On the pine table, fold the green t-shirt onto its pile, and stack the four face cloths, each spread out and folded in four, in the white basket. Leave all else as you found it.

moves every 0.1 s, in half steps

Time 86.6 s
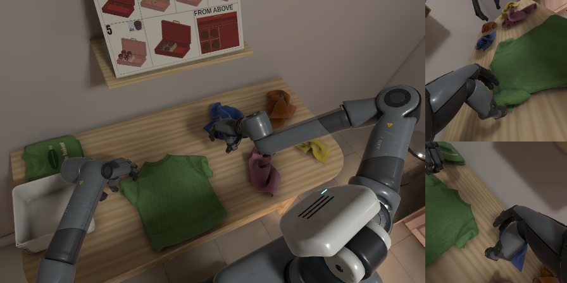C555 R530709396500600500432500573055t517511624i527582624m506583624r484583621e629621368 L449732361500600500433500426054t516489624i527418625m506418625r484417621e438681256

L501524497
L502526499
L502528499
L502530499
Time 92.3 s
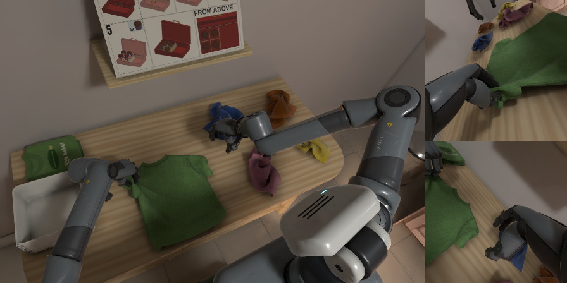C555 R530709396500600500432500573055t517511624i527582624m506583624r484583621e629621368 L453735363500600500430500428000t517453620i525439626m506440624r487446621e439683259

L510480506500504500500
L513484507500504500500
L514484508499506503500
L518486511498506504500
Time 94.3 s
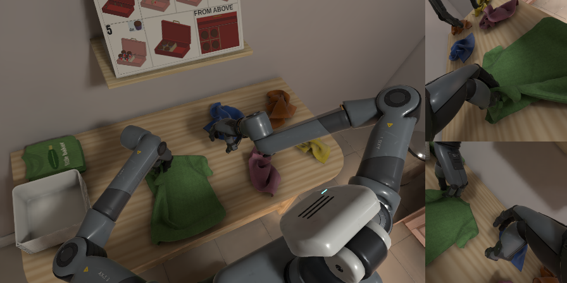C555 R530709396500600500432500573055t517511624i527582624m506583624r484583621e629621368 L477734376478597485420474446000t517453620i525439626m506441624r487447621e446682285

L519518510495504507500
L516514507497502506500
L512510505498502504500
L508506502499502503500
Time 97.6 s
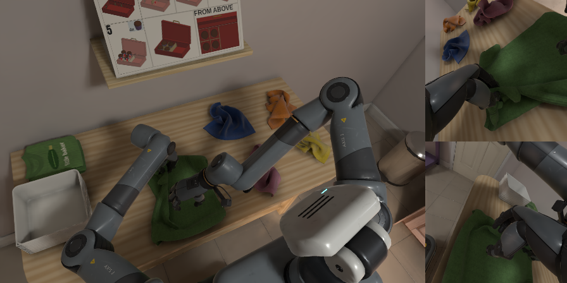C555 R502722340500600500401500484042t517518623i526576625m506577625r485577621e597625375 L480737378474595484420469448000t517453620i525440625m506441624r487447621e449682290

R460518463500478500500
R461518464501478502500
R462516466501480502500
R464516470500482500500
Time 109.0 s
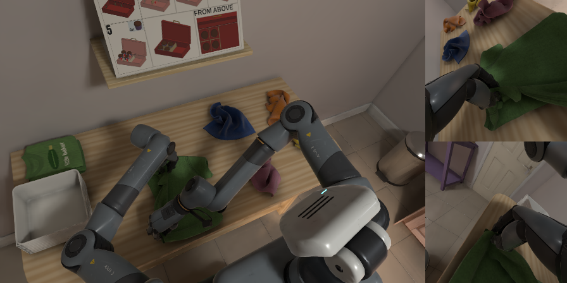C555 R485736322488599494411487456001t517541622i524558625m506559625r487553621e580649376 L480737378474595484420469448000t517453620i525440625m506441624r487447621e449682290

R511488503494500510500
R514490504493500513500
R516490505493498516500
R517492506491498517500
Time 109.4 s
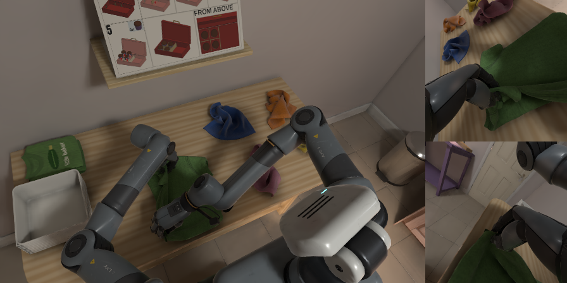C555 R488734322479597489413476456001t517541622i524558625m506559625r487553621e590656378 L480737378474595484420469448000t517453620i525440625m506441624r487447621e449682290

R518494508491500517500
R518494508491500517500r500499499
R520494507491498517500
R518496508491498517500
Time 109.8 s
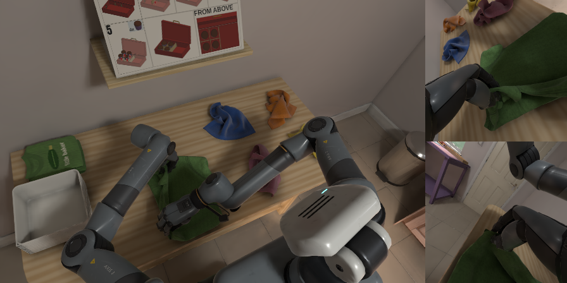C555 R492732324467593483417463458001t517541622i524558625m506559625r487552621e603666377 L480737378474595484420469448000t517453620i525440625m506441624r487447621e449682290

R516500507493500516500r500499500
R514502508492500514500
R514504508492498514500
R516508507493498513500
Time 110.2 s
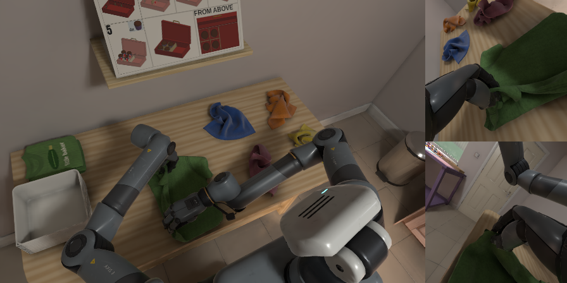C555 R495733326458588478422452460001t517541622i524558625m506559625r487552621e613674374 L480737378474595484420469448000t517453620i525440625m506441624r487447621e449682290

R517512509493500513500
R517514509492500514500
R517516509492500514500
R514516508493498513500m500487494
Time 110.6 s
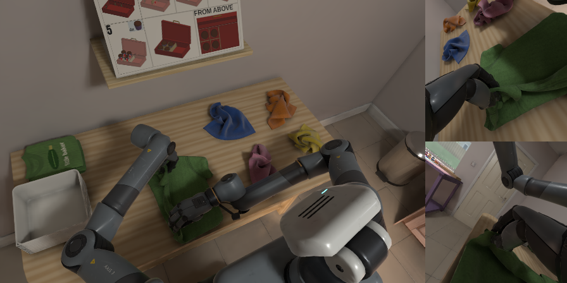C555 R498735328449582473427443462001t517541622i524558625m506560625r487552621e620681369 L480737378474595484420469448000t517453620i525440625m506441624r487447621e449682290

R513516507495498512500
R510514506495500512500
R510514506494500510500
R509512504495500507500
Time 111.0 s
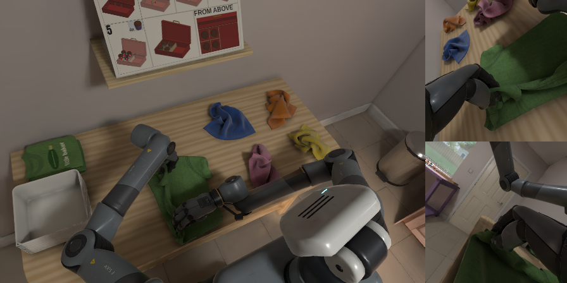C555 R501738329443576469433435464001t517541622i524558625m506560625r487552621e624686365 L480737378474595484420469448000t517453620i525440625m506441624r487447621e449682290

R506508503497500506500
R504504502
hold
hold
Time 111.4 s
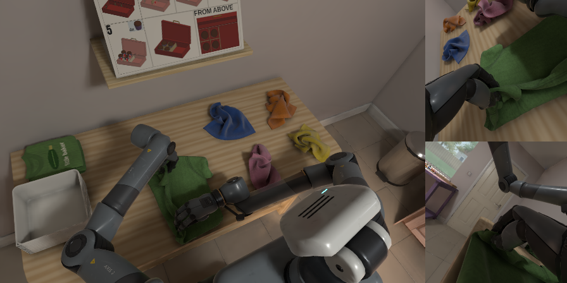C555 R502740329441574468435433465001t517541622i524558625m506560625r487552621e626688363 L480737378474595484420469448000t517453620i525440625m506441624r487447621e449682290

hold
R495500496 L496500498
R490500494501500497500 L490502494
R486502492502500496500 L486504492501500497500
R484502493502500496500 L483504491502500496500
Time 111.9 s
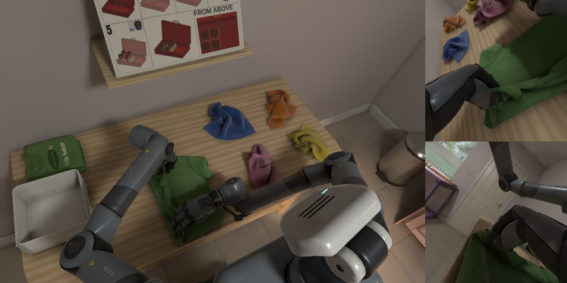C555 R500740328442575469434434464001t517541622i524558625m506560625r487552621e624688364 L478737377475595484420470448000t517453620i525440625m506441624r487447621e448682289

R486502492 L486504492502500496500
R492500493501500497500 L490504494t504477488i498522491m500510496
R496500498502502496500 L496504498501500497500t503483493i498518493m500508497
R500498500502500496500 L500504500502500496500t503486494i499517494m500507497
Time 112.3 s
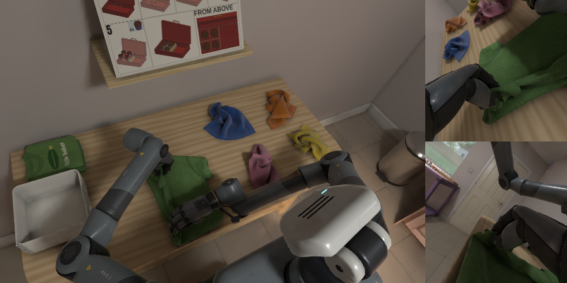C555 R498740327444577470432436464001t517541622i524558625m506560625r487552621e622689364 L476738376477596485419472448000t517454620i525440626m506441625r487447621e447683286

R503498501502500495500t503523490i499483493m500490496r500501500 L503502501502500496500t502492497i499513495m500505498r500498500
R503498501502500495500t501506498i499493497m500495498r500505500 L504502502502500496500t501503501i499507498m500502499r500495500
R501498502502500496500t500492501i500502499m500501499r499508500 L506502503502500496500t500515503i500498499m500497500r499490500
R503498501502500496500t500493501i500501499m500499499 L506504503502500496500t500512503i500500499m500499500r499494500
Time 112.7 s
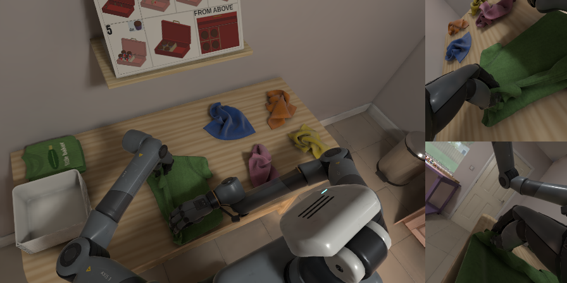C555 R498740328446579471430439463003t517539623i525558625m506559625r487556621e621686366 L477739376480597487418476447001t517458622i525441625m506441624r487443621e448684286

R503498501502500496500t500487501i501507500m500506499r499509500 L507502505503500494500t500517502i501493499m500494500r499492500
R504496502502500496500t500493501i500504501m500503500r500504500 L509502504t500506501i500498500m500499500r500498500
R504496502502500496500t500492500i501508500m500508500r499508500 L509502504502500496500t500507500i501494500m500494500r499494500
R505496502503500494500t500498500i500502500m500502500r500503500 L512502505502500496500t500500499i500498500m500498500r500498500
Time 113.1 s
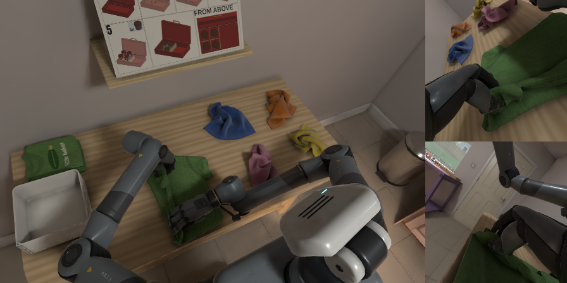C555 R499739328449581473428442462019t517529624i525564625m506564624r486564621e621684367 L479739377483598489418480447018t517472624i525436624m506437625r486436621e448685285

R506498503503500494500t500495500i501506500m500506500r499507500 L512502505502500496500t500506500i501493500m500493500r499493500
R506498503502500495500t500498500i500502500m500502500r500502500 L513502507t500501500i500498500m500498500r500498500
R505498502502500495500t500496500i500504500m500505500r500504500 L513500507502500499500t500507500i501494500m500493500r499493500
R505498502504500495500 L513500507t500507500i501494500m500493500r499493500
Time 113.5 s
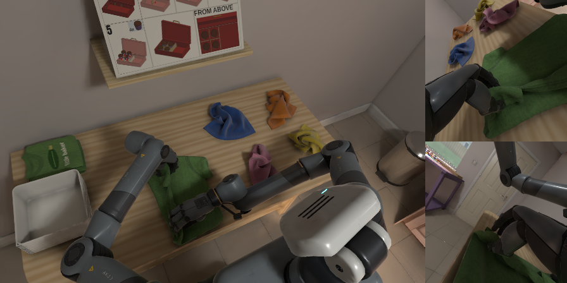C555 R500739329452584474426446461027t517525623i525569625m506569624r485569621e620680369 L482740379485598490417482447027t517475624i526431624m506431625r485431621e449686286

R507500505503500494500i500502500 L513500507
R510500506503500494500 L517500509
R513500507505500493500 L520500511t500501500
R516500507506500490500 L523500512
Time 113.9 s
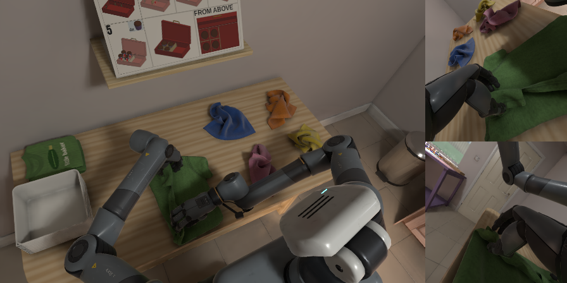C555 R503739330456587477423451459031t517523623i526570625m506571624r485571621e620676371 L485740381485598490417482447039t517481624i526425624m506425625r485425621e451686289

R517500509506500490500 L526498513
R519502510504500491500 L526500513
R522502511504498491500 L526500513
R523502512506498490500 L528500514
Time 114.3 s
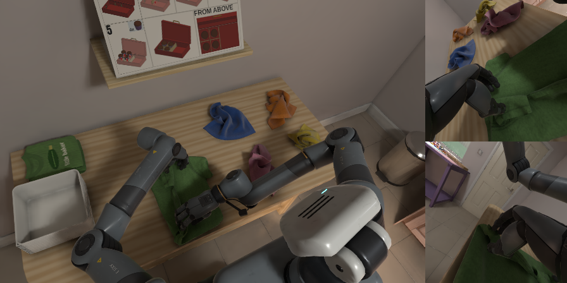C555 R507739332463591480420458458031t517523623i526570625m506571624r485571621e620669373 L491740383485598490417482447040t517481624i526425624m506425625r485424621e453687292

R523502512506500490500 L528498514
R523502512504500491500 L527500515
R524502514504500491500 L524500514
R524502514504500491500 L522500511
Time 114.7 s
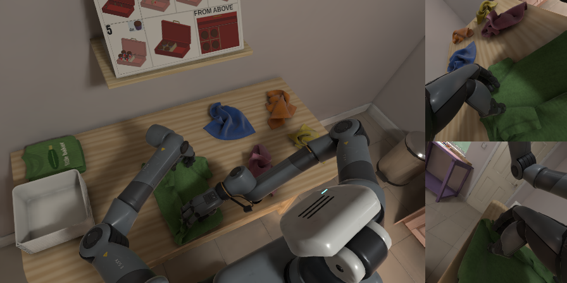C555 R512740335469594484417465456031t517523623i526570625m506571624r485571621e621661375 L496740387485598490417482447040t517481624i526425624m506425625r485424621e457687296

R523500512503500494500 L518498508
R522500511503500494500 L514498508
R522494511 L513494507501500497500
R522488511502502496500 L512486505
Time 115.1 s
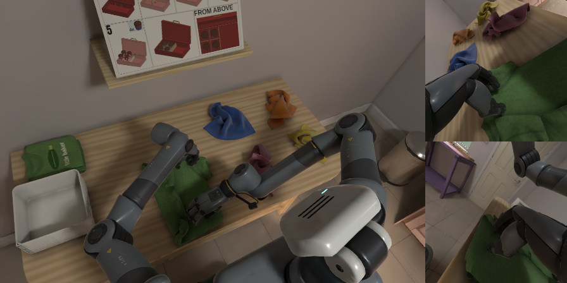C555 R517740338473595486416470456031t517523623i526570625m506571624r485571621e623655375 L500739388485598490417482447040t517481624i526425624m506425625r485424621e458687298

R522478511502504496500 L506474503
R523470512502504496500 L506464503502500499500
R523464512501506497500 L506458503
R523460512501506497500 L506454503501500497500
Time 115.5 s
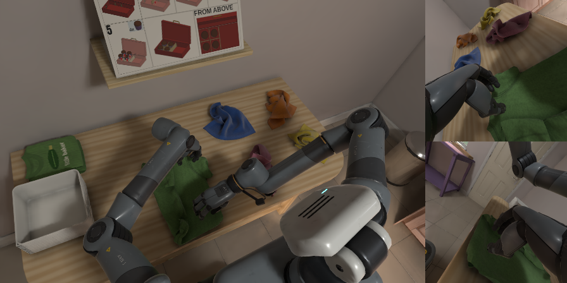C555 R522734340475596488414472458031t517523623i526570625m506571624r485571621e627647374 L501732389486599491417484446040t517481624i526425624m506425625r485424621e458685299

R522460511501506497500 L505454502501500497500
R519462510501506497500 L505458502
R516470507501504497500 L504466502502500499500
R511478507499504498500 L503474501
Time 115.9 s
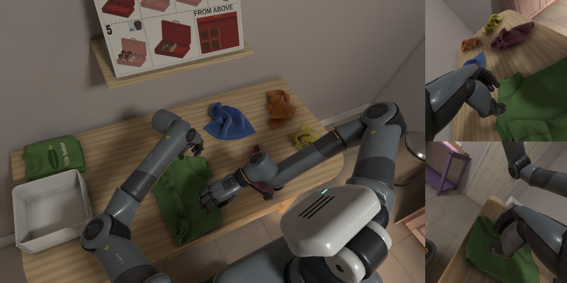C555 R527726343476597490411474462031t517523623i526570625m506571624r485571621e632638371 L503723390487599492417485446040t517481624i526425624m506425625r485424621e457682300

R506488503 L502486499
hold
hold
hold
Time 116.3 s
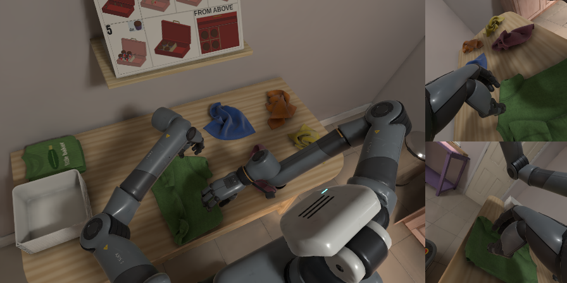C555 R528724343476597490411474463031t517523623i526570625m506571624r485571621e633636370 L503721390488599492417485446040t517481624i526425624m506425625r485424621e457681300

R509496508501500497500t500498500i500502500m500501500r500502500 L492498491501500497500
R522492518502502496500t500497500i500503500m500502500r500503500 L486492480m500501500r500501500
R531488526504504495500t500496500i500504500m500503500r500504500 L479488471501500497500
R540486530503504494500r500502500e521462477 L476486465502500496500t500499500
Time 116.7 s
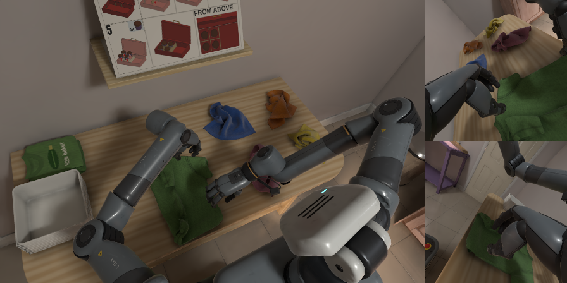C555 R533722347479597492410477464037t517520623i526574625m506574624r485574621e635631368 L499720385490599493417488446039t517481624i526425624m506426625r485425621e454682296

R545484534502502492500t500496500i500504500m500504500r500504500e526464474 L472486463502500496500i500501500
R547484538502504492500i500502500r500502500e527468471 L470486459502500496500i500499500r500501500e466496457
R545486539504504491500t500495500i500505500m500505500r500505500e529474470 L471486457502500496500t500499500i500501500m500501500
R543484540504504491500t500498500i500502500m500502500r500502500e529482470 L473484456502500495500i500499500m500501500
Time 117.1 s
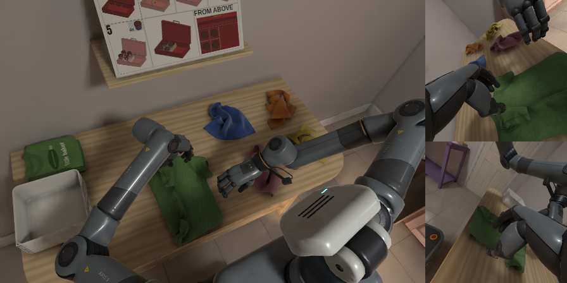C555 R543719356485599495407484466046t517516623i526578625m506578624r485578621e642625361 L493717376493600496416491446038t517480624i526426624m506426625r485426621e447682287

R540486537503504489500t500495500i500505500m500504500r500505500e525488475 L477486456t500495499i500502500
R532488537501504490500t500498500i500502500m500502500r500502500e517494481 L481490458501500497500t500499500
R522492531502504492500t500496500i500503500m500504500r500504500e507496489 L487492464502500496500
R511496528503504494500i500502500e502496496 L495494466
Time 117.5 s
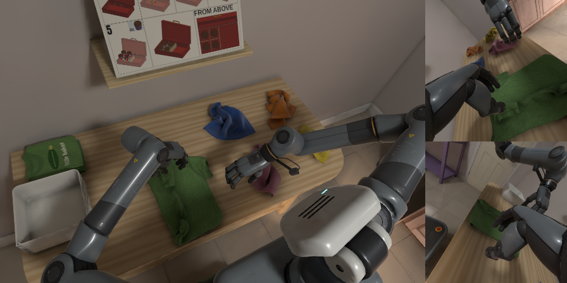C555 R550717363491600497405491469052t517512623i527581625m506582624r484582621e646623357 L490714368495600497416495446035t517479624i526427624m506427625r485426621e443682277

R500498525502502495500e494498506 L502498467501500497500t500501500
R493500525502502495500e482498513 L506502469501500497500
R486502528502504495500e479498516 L508502470501502497500
R484502532502504495500e479502519 L511502466501502497500
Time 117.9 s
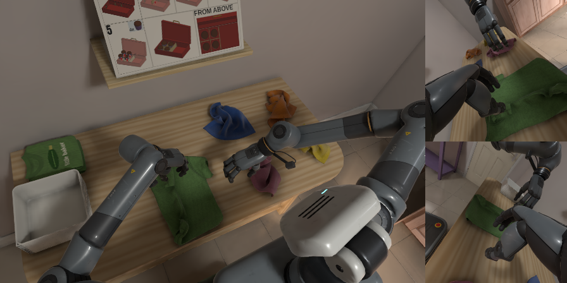C555 R548717369495600499404495471055t516511623i527582625m506583624r484583621e644623359 L491714361497600498416497446036t517480624i526427624m506427625r485426621e441683270

R483504535502504495500e481508520 L513504465501502497500
R482504538502504496500e477508520 L513504465501504497500
R479504540502504496500e477510520 L514504464501504497500
R478504542502502496500e477512520 L514504464501504497500
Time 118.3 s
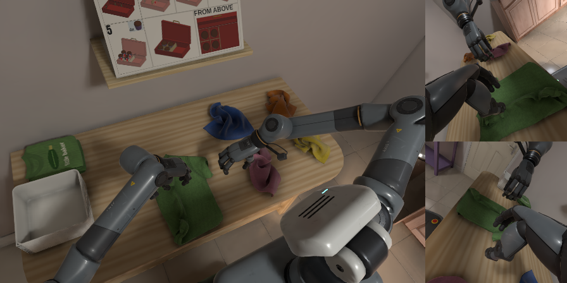C555 R544718377499600500404499474055t516511623i527582625m506583624r484583621e639624363 L494715353499600500414499448036t517480624i526427624m506427625r485426621e440684264

R480506539501502497500e479516519 L515506466
R481506536501502497500e480516518 L514506467501502497500
R483506535501502497500 L515506469
R484504532 L515504473
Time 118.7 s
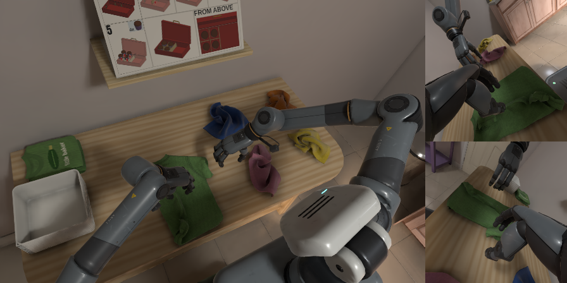C555 R540719385501600500403501475055t516511623i527582625m506583624r484583621e634627367 L498716346501600500414500449036t517480624i526427624m506427625r485426621e439684257

R481506527500502500500 L517506477
R481510522 L521508481500502500500
R477512520 L530512483
R473514518503502501500 L534512487
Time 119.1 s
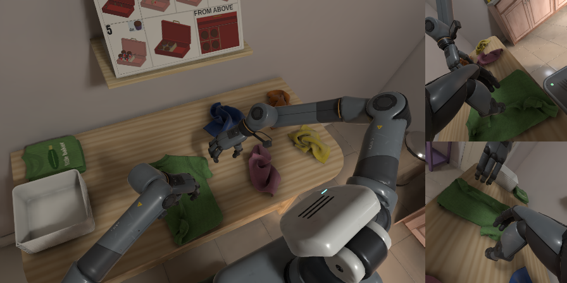C555 R536721390501600500403501476055t516511623i527582625m506583624r484583621e629629370 L503718342500600500413500450036t517480624i526427624m506427625r485426621e440685255

R470516517 L541514491
R468516513 L543514494
R467516512 L545514495
R466516510500502500500 L545514498
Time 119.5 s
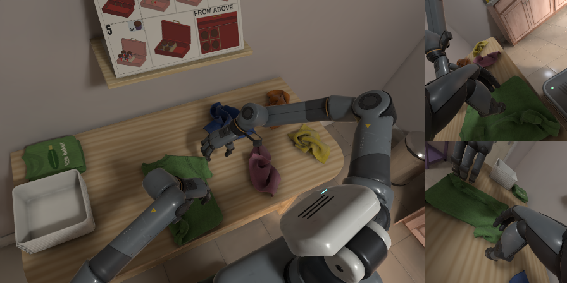C555 R529725393501600500403501476055t516511623i527582625m506583624r484583621e622632374 L512722341500600500413500450036t517480624i526427624m506427625r485426621e442689257

R470516508 L540514498
R473514506 L536512498
R480512505 L530508499
R484508504 L522506499
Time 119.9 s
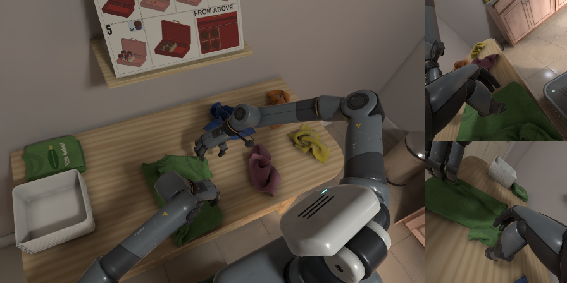C555 R523728395501600500403501477055t516511623i527582625m506583624r484583621e616635376 L519724341500600500413500450036t517480624i526427624m506427625r485426621e444692261

L512504498
R498500501
R500500500
L500500500
hold
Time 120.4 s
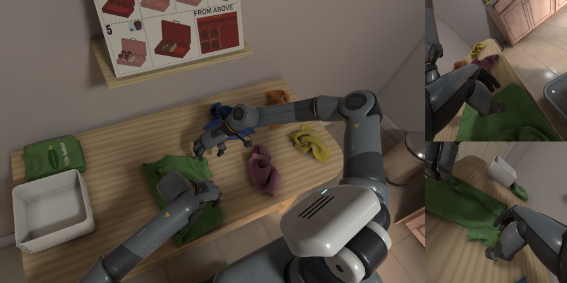C555 R523728395501600500403501477055t516511623i527582625m506583624r484583621e615635376 L520724341500600500413500450036t517480624i526427624m506427625r485426621e445693261

R499508498 L505504502
R499516498500498500500 L511508503
R499522498 L516510505
R499526498500498500500 L519512505
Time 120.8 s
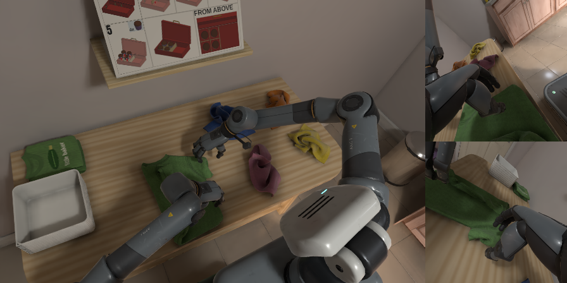C555 R522732394501600500403501476055t516511623i527582625m506583624r484583621e614637377 L523726341500600500413500450036t517480624i526427624m506427625r485426621e446694262

R500530496500498500500 L519516505
R498532497501496502500 L521518504
R497534495 L524518505
R497532495500498500500 L522518506
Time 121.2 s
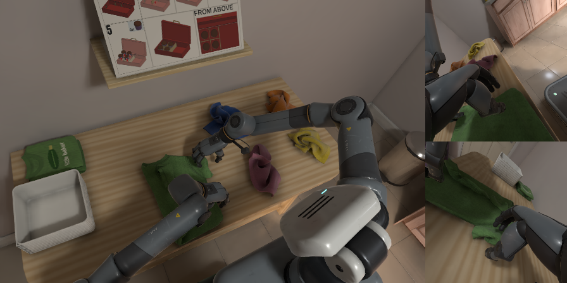C555 R522739394500600500403500474055t516511623i527582625m506583624r484583621e613642378 L528730343500600500413500450036t517480624i526427624m506427625r485426621e449697265

R498528497500498500500 L521516504
R498524497 L518516504
R498518497500498500500 L515516503
R499512498t500501500i500499500m500499500r500499500 L511514503
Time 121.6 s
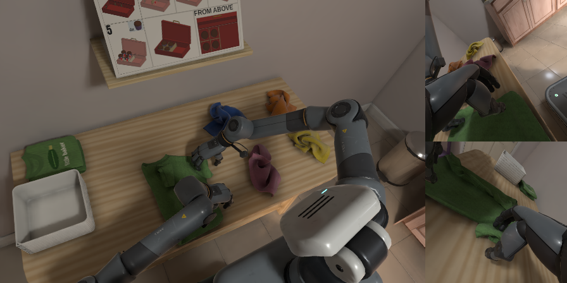C555 R521744393500600500404500473055t516511623i527582625m506583624r484583621e612646378 L531733343500600500413500450036t517480624i526427624m506427625r485426621e451700267

L508514502
Rt500503500i500497500m500498500r500497500 L506514499
R499498498t500504500i500498500m500499500r501494500 L504512500
Rt501511499i500495500m500498500 L503512501
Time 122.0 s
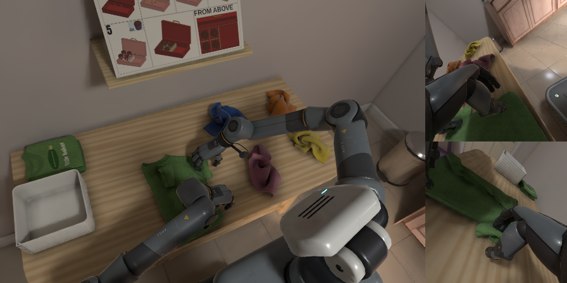C555 R521744393500600500404500473050t517514623i527580625m506581624r485579621e612647378 L532736344500600500413500450036t517480624i526427624m506427625r485426621e452701267

R497500499t500503500m500496500r500497500 L503512501
Rt500506500i500496500m500497500r500496500 L504512500
Rt501516497i499489498m500493499r500495500 L504512500
Rt500503500i500496500m500496500 L503512501
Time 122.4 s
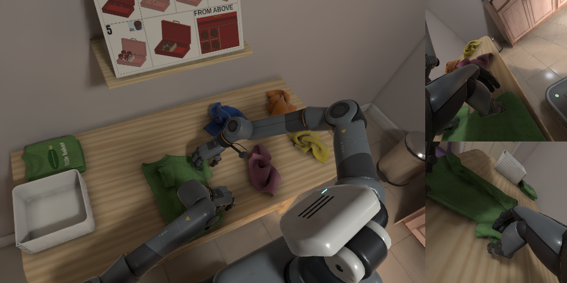C555 R521744393500600500404500473030t517527622i526571624m506576624r485573621e611647378 L533739344500600500413500450036t517480624i526427624m506427625r485426621e453702267

R499500498t500501500i500496500m500496500r500495500 L503510501
Rt499498502i500498501m500494501r501494500 L503510501
Rm500490501r501494500 L502508499
Rt500504500i499494500m500494500r501494500 L502506499
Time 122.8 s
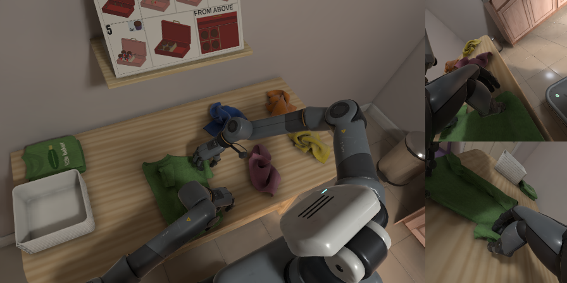C555 R521744393500600500404500473026t517526624i525568625m506568625r486567621e611647378 L534741344500600500413500450036t517480624i526427624m506427625r485426621e454702266

Rt500505500m500494500r501494500 L502504499
Rt500505500i500495500m500494500
Ri500496500m500495500 L500502500
Rt500504500i500496500m500494500r500496500
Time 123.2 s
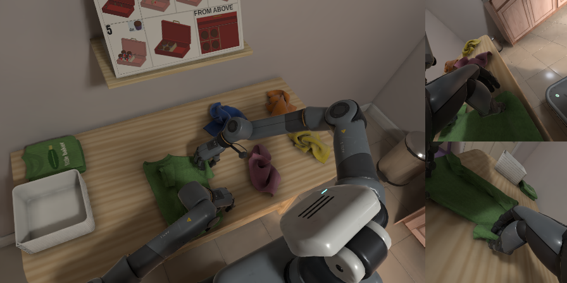C555 R521744393500600500404500473015t517531624i525563625m506562625r486562621e611647378 L534742344500600500413500450036t517480624i526427624m506427625r485426621e454703266

R497500499t500505500i500495500
Rt501510497i500495498m500496498r500494500
Rt503523491i499487495m500492496r500494500
Rt504532485i499482493m500489495
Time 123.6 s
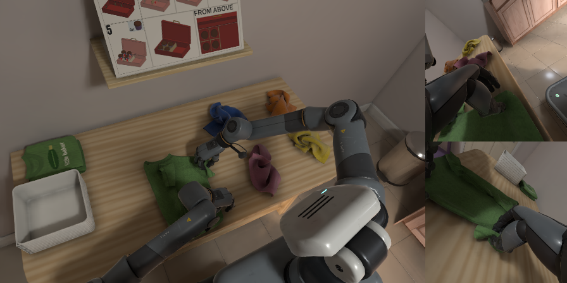C555 R520744393500600500404500473000t517540621i524557623m506557623r487555622e611647378 L534742344500600500413500450036t517480624i526427624m506427625r485426621e454703266

Rt504529485i499483493
hold
Rt505529485i499482492m500490496r500499499
Rr500498499
Ri498481492
Rt505529484m500489495r500498500
hold
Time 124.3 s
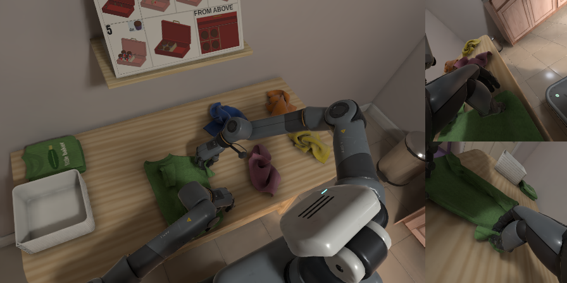C555 R520744393500600500404500473000t516542621i524557624m506556624r487552621e611647378 L534742344500600500413500450036t517480624i526427624m506427625r485426621e454703266

Rt505530484i498480491m500489495
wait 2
Rr500499500
Rm500488495 L500504500
L500506500
L500506500
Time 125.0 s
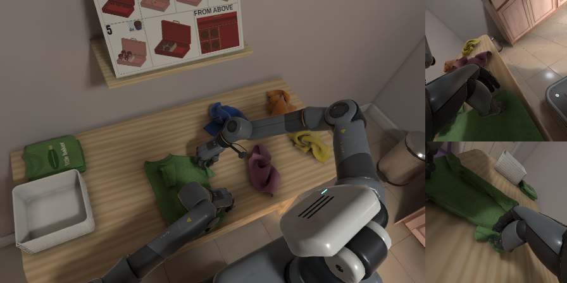C555 R520744393500600500404500473000t516541622i524556624m506556624r487551621e611647378 L534742344500600500413500450036t517480624i526427624m506427625r485426621e454703266

L500506500
L500506500
L500506500
L500506500
